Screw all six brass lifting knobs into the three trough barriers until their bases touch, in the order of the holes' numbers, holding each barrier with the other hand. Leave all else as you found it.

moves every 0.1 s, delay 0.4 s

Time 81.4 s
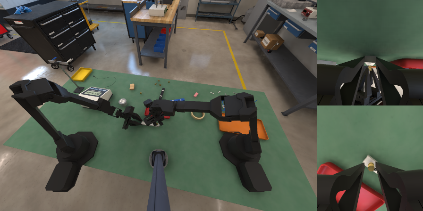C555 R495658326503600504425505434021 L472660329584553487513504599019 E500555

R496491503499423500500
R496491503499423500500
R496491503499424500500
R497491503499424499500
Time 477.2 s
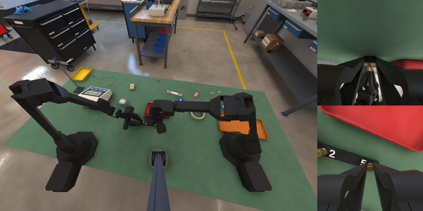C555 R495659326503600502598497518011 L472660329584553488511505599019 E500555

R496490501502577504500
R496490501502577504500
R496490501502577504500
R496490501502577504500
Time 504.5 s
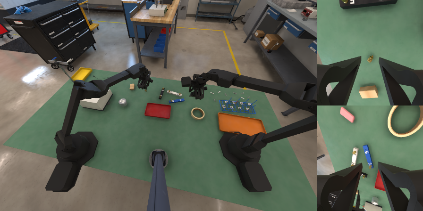C555 R547630365480594526502527404030 L473651400504599514467514407034 E500555

hold
hold
L501477504
hold
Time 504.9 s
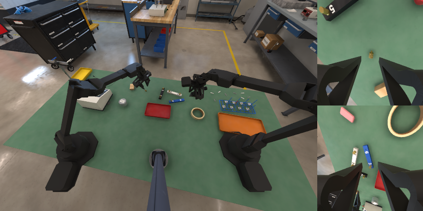C555 R547630365480594526502527404030 L470651401508599512434515426034 E500555

L501479505504500497497
L501490504503500498500
L500503504501500499494
L500513505
L500520505500500500496
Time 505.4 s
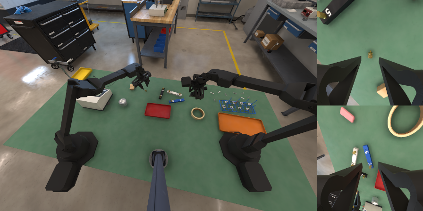C555 R547630365480594526502527404030 L469651401509599512431515430034 E500555

L501520505
L501515506
L501509506
L501504505
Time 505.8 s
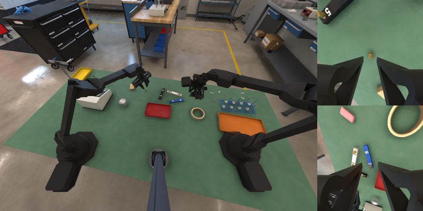C555 R547630365480594526502527404030 L470653401509599512431515430025 E500555

L501499505
hold
hold
hold
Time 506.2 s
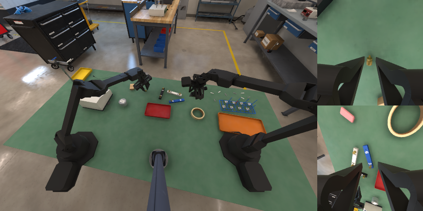C555 R547630365480594526502527404030 L470661402508599511430514429021 E500555

L506489504502500498500
L510487504503501497500
L511487504
L511488504
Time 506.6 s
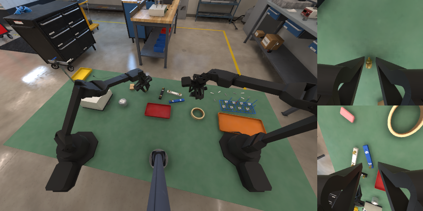C555 R547630365480594526502527404030 L470663402508599511430513429021 E500555

hold
hold
hold
hold
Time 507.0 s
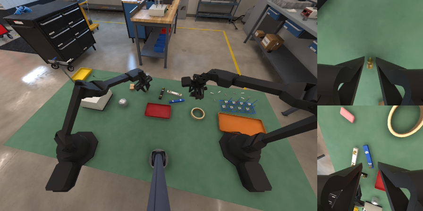C555 R547630365480594526502527404030 L471663402508599511430514430021 E500555

L503481505504500497500
L500477507
L498485506503499498500
L496494504502499499500
L496496504501499499500
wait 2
L496496504501499500479
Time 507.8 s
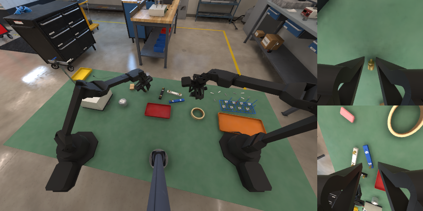C555 R547630365480594526502527404030 L471663402509599511430514430021 E500555

hold
hold
hold
hold
hold
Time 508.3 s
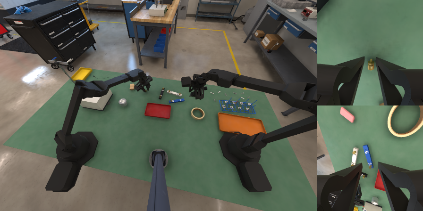C555 R547630365480594526502527404030 L471663402509599511430514430017 E500555

R494492503499502504500 L501477506503500497500
R489492505495504507500 L503459507505500496500
R479492504488508511500 L507443502507505498500
R471492504482510515500 L512429497510512500500
R463490503477512519500 L518426489514525505500
R457487503475512521497 L525431479517538510500
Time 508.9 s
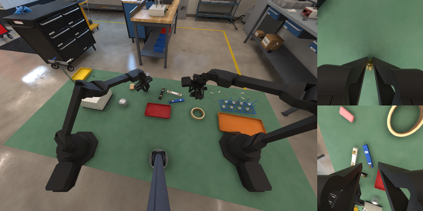C555 R547630365479594525501526403030 L471663402508599511430514430010 E500555

R454482505474511523500 L530434473520548516500
R453477506474510525500 L532433470522554519500
R454472509474509526500 L531432469524556522500
R455467511475509527500 L531431469524556523500
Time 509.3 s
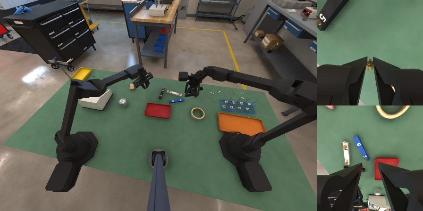C555 R538631365467594508488504401029 L471652400505599516420513442010 E500555

R457462515476507527500 L529428468525555525500
R460458518477506528500 L528425467525554526500
R465455521478505529500 L525424466525551527500
R471454523480505529500 L523426466524546525500
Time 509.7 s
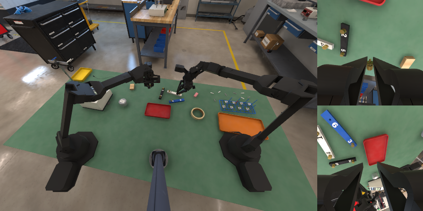C555 R524627365446583485480470407027 L481638391497594534400497500010 E500555

R475456522483504527500 L517435471521536521500
R477460518487503524500 L512446478516526515500
R476469509492502518500 L505459488511514507500
R475478500496501512500
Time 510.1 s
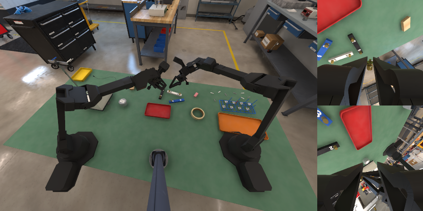C555 R512617369424558470487442420027 L490621380497582557424461552010 E500555

R477484495
R479488492501499505500 L497477500503501497500
hold
hold
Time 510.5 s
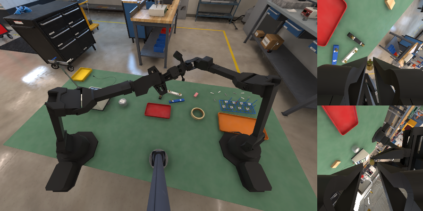C555 R506610374413535466498428431027 L495611373501573568450441563010 E500555

hold
hold
R496488500
R494488500
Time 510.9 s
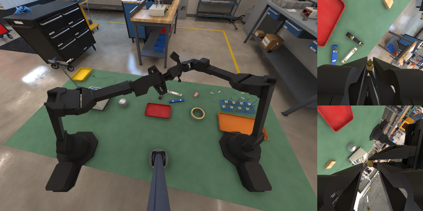C555 R500610372412532465501427432027 L495611373500572569451440563010 E500555

R492489499
R490489497
R490489496
R491489496
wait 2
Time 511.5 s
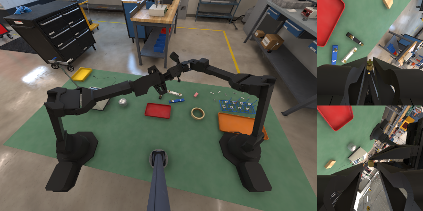C555 R500610373412532465500427432027 L495611373500572569451440563010 E500555

hold
hold
R497488499501499503473
hold
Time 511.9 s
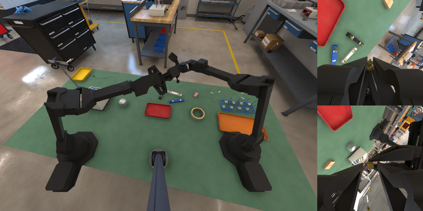C555 R498610372412532465501427431027 L495611373500572569451440563010 E500555

hold
hold
R497488500502500502500
hold
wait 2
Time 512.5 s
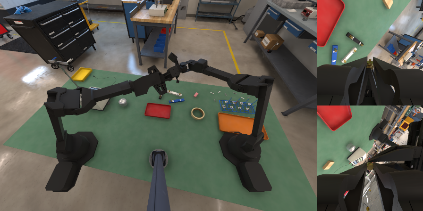C555 R498610371412532464501427432011 L495611374500572569451440563010 E500555

L498479499503501497516
hold
hold
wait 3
R506482501 L497476494
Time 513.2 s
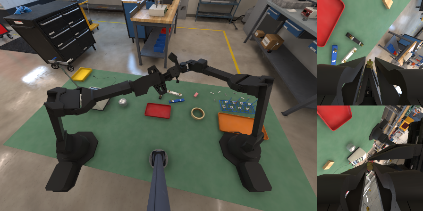C555 R498610372412532464501427432010 L494611374500572569451440563022 E500555

R514478503504500502500 L494474490502500496500
R523475504507499502500 L494477484499502496500
R530474504513499502500 L496484481496503497506
R534477498523496500500 L506504487489506497500
R536483491531493498500 L516524496484509497508
R538488484538489496500 L526540504479512495500
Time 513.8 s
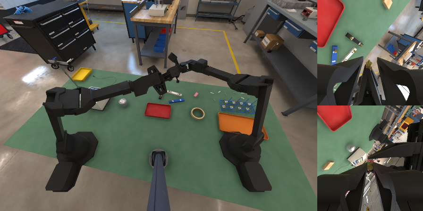C555 R498610371413532464501427432010 L494610373500572569451439563026 E500555

R539491481542486495500 L533550511476513493505
R543494480544483493500 L537552513474514489500
R545496480544482492500 L541550513474515486500
R547497481543480491500 L542546513475515482500
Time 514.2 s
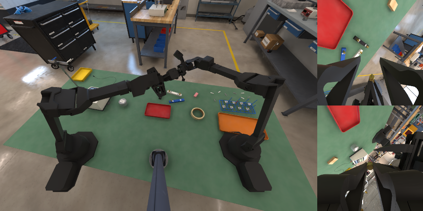C555 R508609372415540467503440420010 L495613368504579561455446572038 E500555

R546497480542478491500 L540541515477513479500
R544496476540475490500 L529531519482509480500
R545497476539474489500 L521518519488505483500
R548499477538472488500 L513504514493503488500
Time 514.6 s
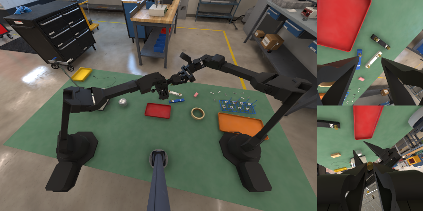C555 R520611366424560474516479404010 L505633370516592535467472590043 E500555

R551502480537472487500
R553503482535471486500
R554503483534470485500
R553503485532470483500 L505486503502500496500
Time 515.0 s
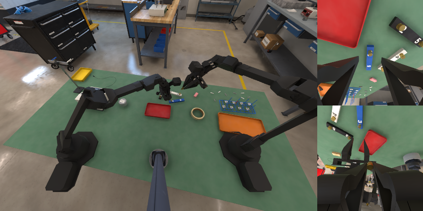C555 R535614361438577486541517410010 L515649373535593510476499597043 E500555

R554503488531469482500
R553504489530469481500
R553504489529468480500
R551504489527469480500 L503487502
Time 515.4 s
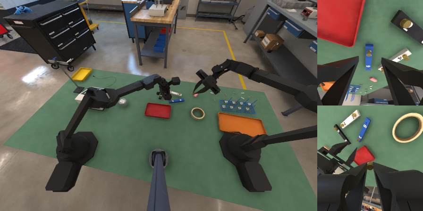C555 R551617354453588499571537440010 L517650374540592506478503597043 E500555

R547504491524471480500
R537503494519477483500
R527502497514483487500
R516500499
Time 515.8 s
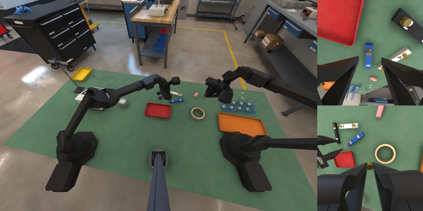C555 R568620350470594515593532482010 L517650375540591506478503597043 E500555

R508498500505495496500
R504497501503498499500
hold
hold
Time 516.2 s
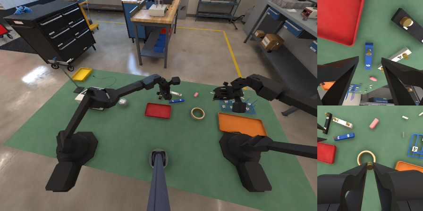C555 R580622347483594529598513515010 L517650375540591506478503597043 E500555

R500496501 L504495497501501499497
L506504493500502500492
L508514492
L511520493
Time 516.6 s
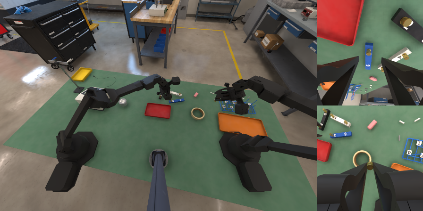C555 R582623347485594531598509520010 L517650375540591506478503597043 E500555

L513516497502502498500
L512511500502501497500
L511503502
L511496503
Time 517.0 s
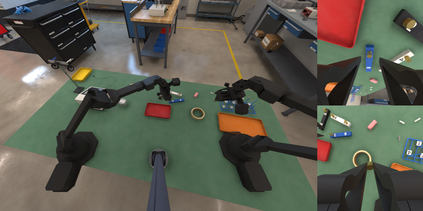C555 R582623347485594531598509520010 L517653374539592505478504597035 E500555

L510492502
hold
hold
hold
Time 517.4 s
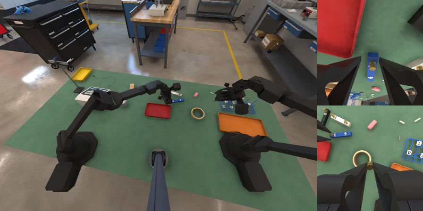C555 R582623347485594531598509520010 L519661373539592505479504598035 E500555

L507485501503501496465
hold
hold
hold
hold
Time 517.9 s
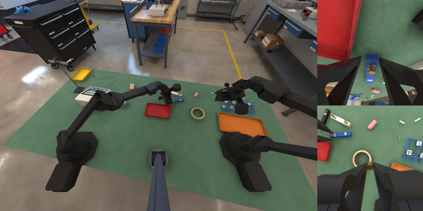C555 R582623347485594531598509520010 L520663373539592505479504598035 E500555

L505485500
hold
hold
L502472502502500497500
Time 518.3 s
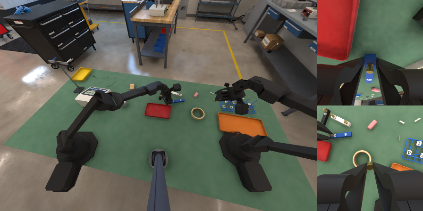C555 R582623347485594531598509520010 L520663374540592506479503598019 E500555

L499458503
L494444502
L490431501503500498500
L483424494503501500500
L475425485502503504500
L464430477501505508500
L455434472501507511500
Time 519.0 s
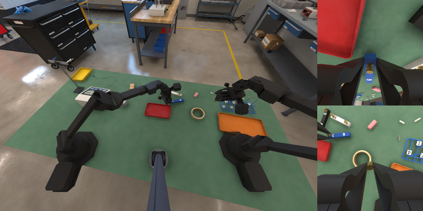C555 R582623347485594531598509520010 L519659372538592504480504598019 E500555

L449440467501509512500
L445446464502509512500
L445456461502509508500
L446467459502510504500
